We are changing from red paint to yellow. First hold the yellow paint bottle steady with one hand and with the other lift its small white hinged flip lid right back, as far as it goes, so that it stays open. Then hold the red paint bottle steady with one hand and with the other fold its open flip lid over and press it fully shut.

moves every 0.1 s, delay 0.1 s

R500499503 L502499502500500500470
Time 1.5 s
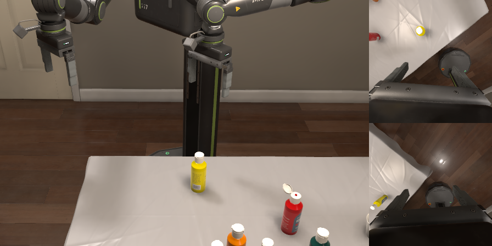C533 R413635515500600500428500570110e423606584 L516638507500600500428500570110e585569527

L499502500498500501500
L495506497496499504500e502502499
L492511493493497507500e497484503
L489515491489496509500e498493502
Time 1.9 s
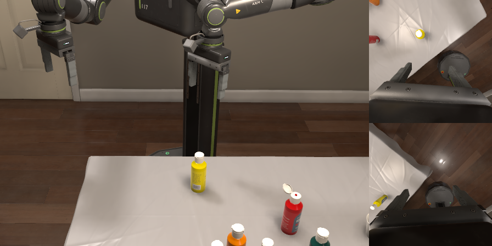C533 R413635515500600501428500570110e423606584 L514640506496600496427500569086e585570527

L488518490488495510500e505513500
L489519489487495511500e510533499
L490518489487495511500e513543501
L491517491487496511500e513548504
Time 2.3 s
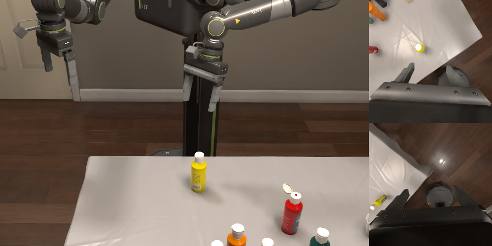C533 R413635516500600500428500570110e423606584 L508649500482596477423500563080e587574527

L493516493486496510500e513551507
L495515494486495510500e512553511
L497516495486495510500e511556516
L498516495485495509500
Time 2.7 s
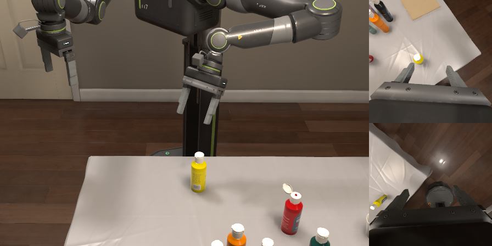C533 R413635516500600500428500570110e423606584 L505657496469585457418499558080e592594530

L500516496485495509500
L503516497485495509500
L505516499485495508500
L507517501485495508500
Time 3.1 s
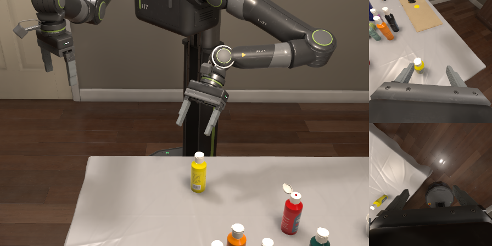C533 R413635515500600501428500570110e423606584 L505664494462569438414500551080e597620543

L510518502485495508500
L513520503485495508500
L516524505485495507500
L518527506486496506500
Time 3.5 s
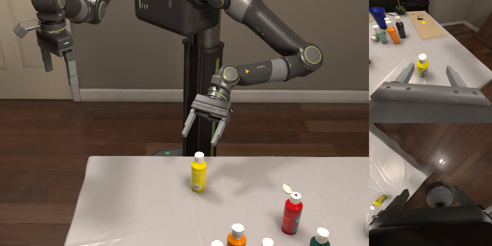C533 R413635516500600500428500570110e423606584 L510674495461548422410499545080e597641568

L517525507489497504500
L513521506493498503500
L508513504
L503504502499500500500
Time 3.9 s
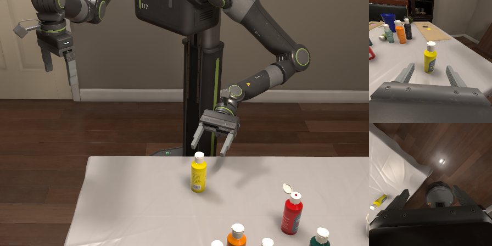C533 R413635516500600500428500570110e423606584 L517684497462535414409500541080e594650589

L501500501
hold
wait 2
L500498501
L500497502
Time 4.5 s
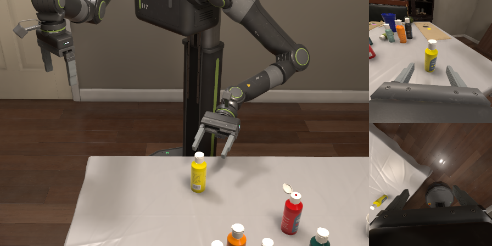C533 R413635516500600500428500570110e423606584 L517685497462534414409500541080e594651590

hold
hold
L500500500
L497503494
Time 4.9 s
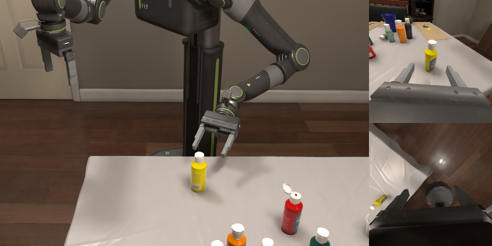C533 R413635516500600500428500570110e423606584 L517684497462534414409500541080e594650590

L493506487
L490507481
L489507477
L489506475
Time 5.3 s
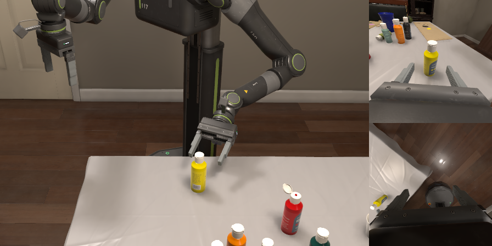C533 R413635516500600500428500570110e423606584 L514687490461534414409500541080e590654586

L489504475
L490502480
L493501486
L497500493
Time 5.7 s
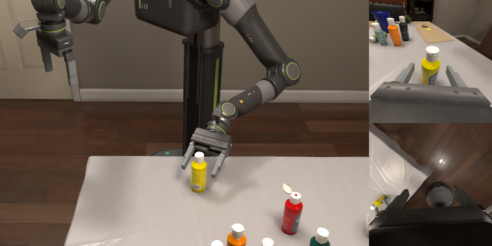C533 R413635515500600500428500570110e423606584 L509690480461534414409500541080e584658577

hold
hold
L500499502500500500460
L500499501500500500460
L500499501500500500460
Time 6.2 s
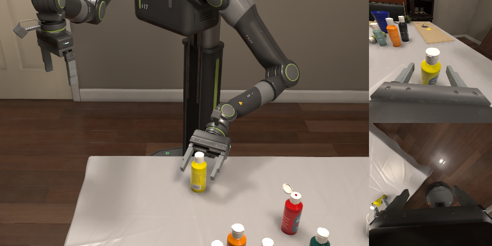C533 R413635516500600500428500570110e423606584 L509690479461535414409500541080e583659575

hold
L500499501499500500460
L500498501499500500460
L500499502500500500490
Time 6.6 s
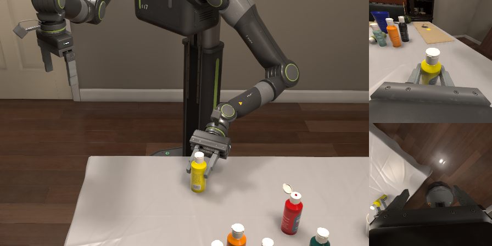C533 R413635516500600500428500570110e423606584 L509690479461534414409500541042e583659575

L500499502500500500490
L500499501500500500490
hold
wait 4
R498498500498497501460 L500488502
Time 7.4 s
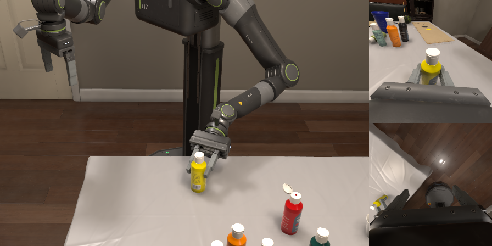C533 R413635516500600500428500570110e423606584 L509690479461534414409500541041e583659575

R496497499496493503460 L500475502
R495497498495489504460 L497462502500501500500
R494496496494486505500 L492454503500502500500
R493495494493485505460 L480454505499507500500
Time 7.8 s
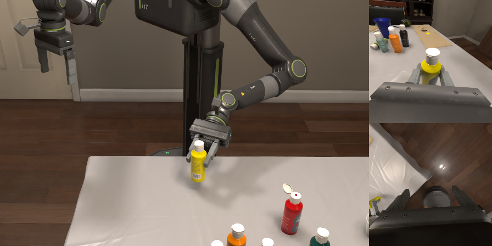C533 R411634514496600494420500560099e423608584 L508678479461535415409500542041e587654571

R494496493492485505460 L466460507499511500500
R495496493491485504460 L456470509500514500500
R496496493491485504460 L449478510500517501500
R498496493491485504460 L447483512500518501500
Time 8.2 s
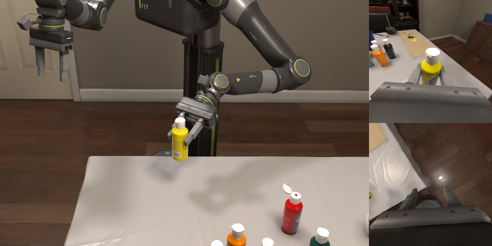C533 R409633510492598480408500540057e423612585 L492663482446535423418500557041e587649560

R500496492491485503460 L447485512500519500500
R501496492491485502464 L446487513499519500500
R501497493491485502500 L446488513499519500500
R502497493491485501500 L446489513500519500500
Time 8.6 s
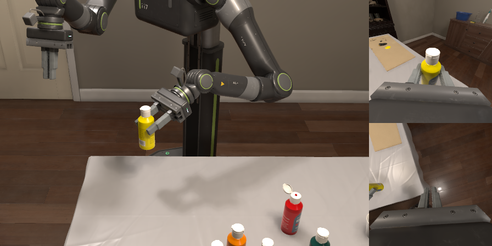C533 R408631506494594466401500517000e423617587 L468657487427534441437500578041e572658554

R503497493491485500500 L446491513501519500500
R504497494490485500500 L448492513500518500500
R506497495490485500500 L452492512500517500500
R507497496491485499500 L462494511500514500500
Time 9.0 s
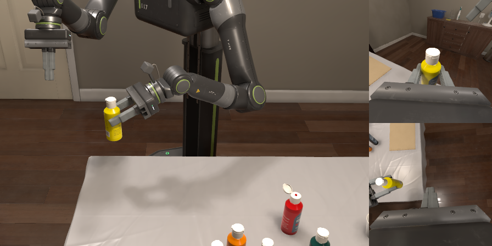C533 R410630502503588452400500494000e422621588 L445653492414534463461501592041e551665548

R508497496491485498500 L474496508500510500500
R509498497491485498500 L487498505
R510498498491485497500
R510498499491485497500
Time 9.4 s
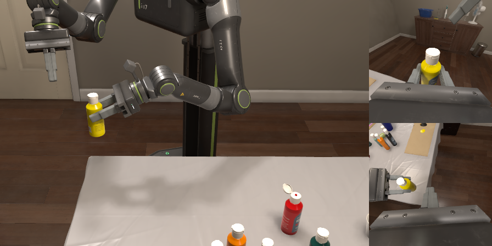C533 R413630499517580443404500471000e420625590 L435652495410535474473500596041e539667545

R510498500491485496500
R510498501491485496500
R510499502492485495500
R511499503492484495500
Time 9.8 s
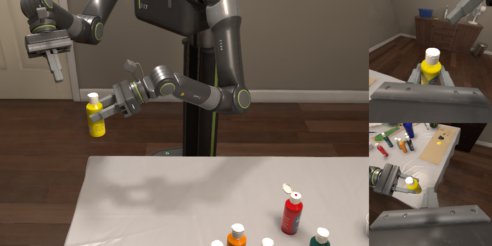C533 R418629499535571439414500450000e418627593 L435652495410535474473500596041e539667545

R511499505492484495500 L500498501
R511499506493485494500
R511500507494485493500
R511500508494485493500
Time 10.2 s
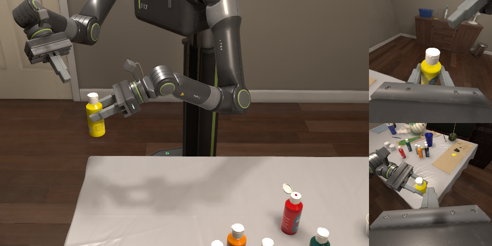C533 R423629500555560443428500431000e414628594 L435652495410535474472500596041e539667545

R510500509494487494500
R507499508496490495500
R505500507497492496500
hold
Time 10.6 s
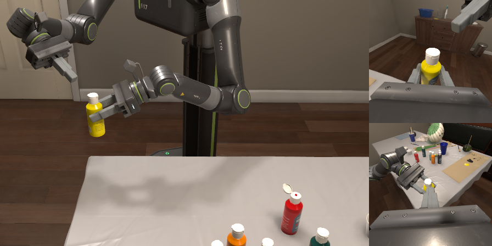C533 R426630502570551450442500419000e412628595 L435652495410535474472500596041e539667545

R501499503
hold
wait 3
R500499503
R501499504
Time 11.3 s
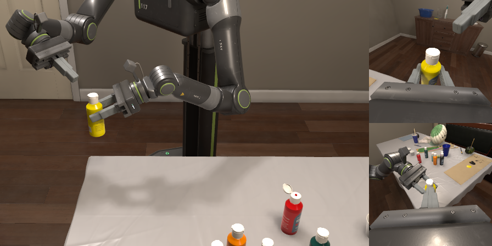C533 R427630503571550451443500418000e411628595 L435652495410535474472500596041e539667545

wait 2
R500499502
hold
R500501501
R500507497
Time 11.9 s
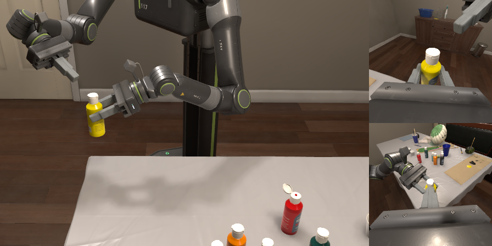C533 R427630503571550451443500418000e412628595 L435652495410535474472500596041e539667545

R500513494
R501516491
R505516490
R509514491
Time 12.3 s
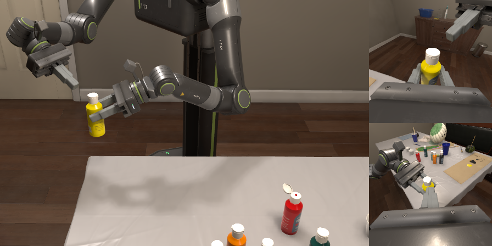C533 R427635500572550451444500417000e412626594 L435652495410535474472500596041e539667545

R512511493
R512506495
R510503498 L500499502
R507501500
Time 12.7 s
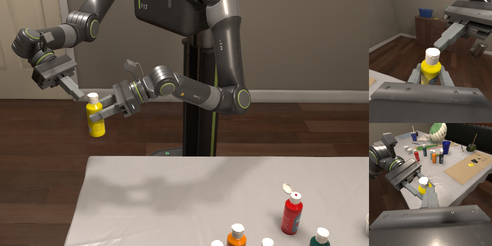C533 R432641496572550451444500417000e415624592 L435652495410535474472500596041e539667545

R505500501
R502498501
R501496502
R501494502
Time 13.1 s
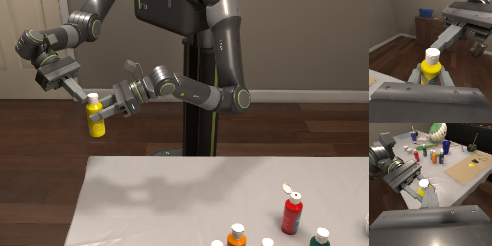C533 R433641495571550451444500417000e416624592 L435652495410534474472500596041e539667545

R501494503
R501493503
R501493503
R502493502
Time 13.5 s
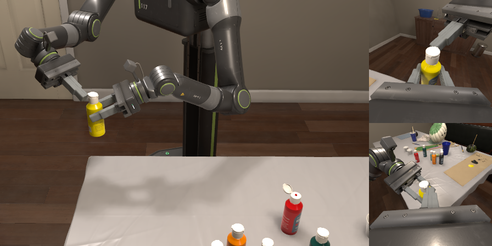C533 R434639495571550451443500418000e416624591 L435652495410534474472500596041e539667545

R503493502
R505492502
R507491501
R509491500
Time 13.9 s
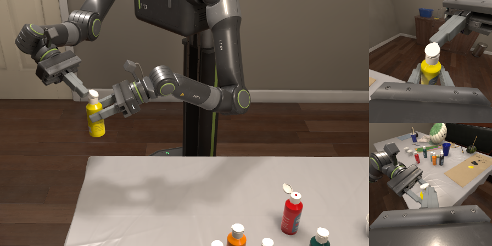C533 R435637494571550451443500418000e416623591 L435652495410535474472500596041e539667545

R510492500
R512494500
R514495499
R514497499
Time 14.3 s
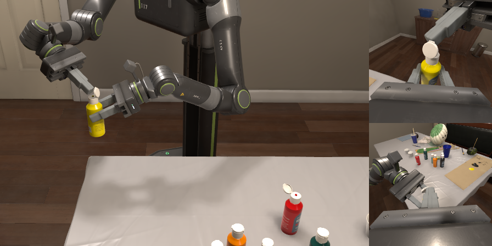C533 R439634493571550451443500418000e419622590 L435652495410535474472500596041e539667545

R512498499
R510500500
R508501501
R505502501
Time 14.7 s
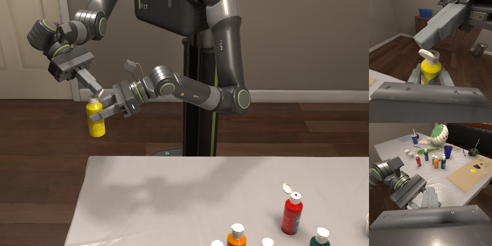C533 R445633492571550451444500417000e422622589 L435652495410535474472500596041e539667545

R503502502
R502502503
hold
hold
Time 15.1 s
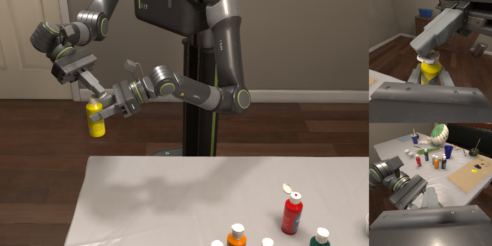C533 R446634491571550451443500418000e423623589 L435652495410535474472500596041e539667545

R498497503
R494491505
R486486510
R478487515
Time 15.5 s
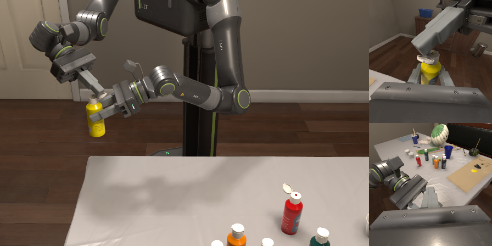C533 R445633492571550451443500417000e422622589 L435652495410534474472500596041e539667545

R473492519
R471495521
R473499520
R479500516
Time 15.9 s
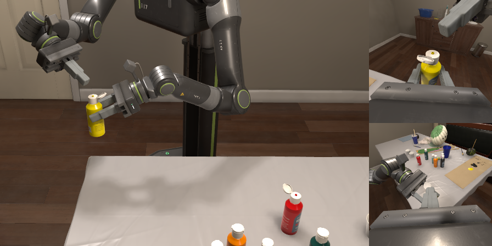C533 R434629499571550451443500418000e416626593 L435652495410535474472500596041e539667545

R487501511
R495500506500499500500
R499499503
hold
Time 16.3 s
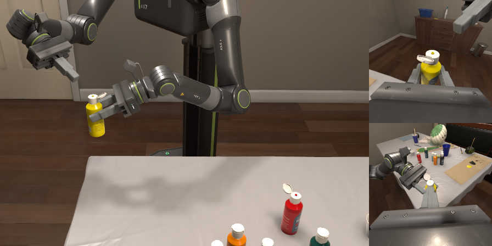C533 R427630503572550451444500417000e412628595 L435652495410535474472500596041e539667545

hold
L510500499500497500500
L523501496500492501500
L536503493500488501500
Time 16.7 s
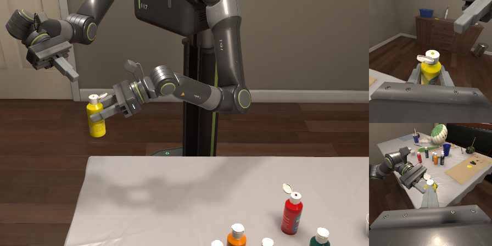C533 R427630503572550451444500417000e411628595 L437652494410535472471500596041e541667545

L545504492500485500500
L550506491499483500500
L551507490499482500500
L552508490500481500500
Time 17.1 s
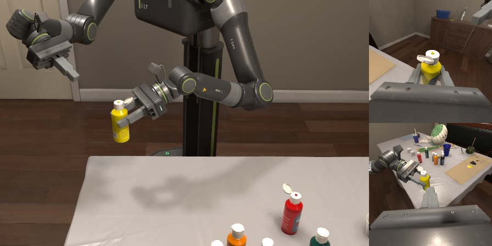C533 R427630503572550451444500417000e412628595 L456655490418534454451500587041e560663549

L552508490500481500500
L552509490499482500500
L553511490499482500500
L553513490500481500500
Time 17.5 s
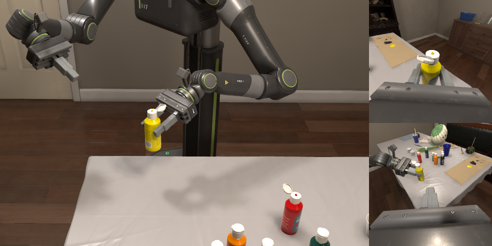C533 R427630503572550451444500417000e411628595 L478659485434534433429500570041e578654555

L551516491500482500500
L547523492500484500500
L541531493499486500500
L528539496499490500500
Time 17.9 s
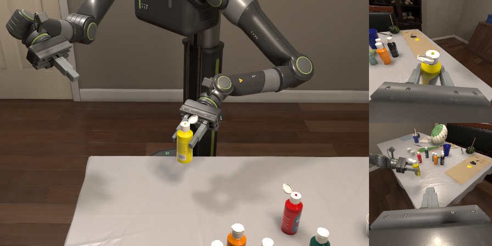C533 R427630503572550451444500417000e411628595 L501667480453534419413500550041e590647562

L515543499500494500500
L506536501
L501527501
L500517501
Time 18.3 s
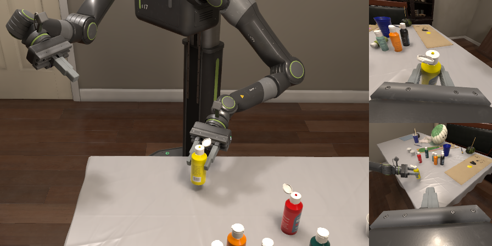C533 R427630503572550451444500417000e411628595 L509684479461534414409500541041e585656573

L501509502500500500534
L500503502
hold
hold
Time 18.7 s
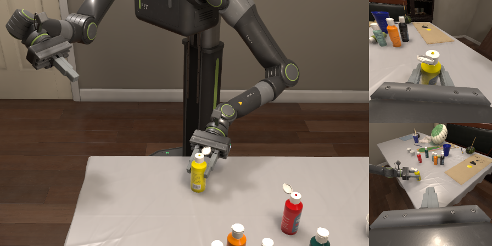C533 R427630503572550451444500417000e411628595 L509690479461534414409500541041e583659576

hold
L501499501
hold
hold
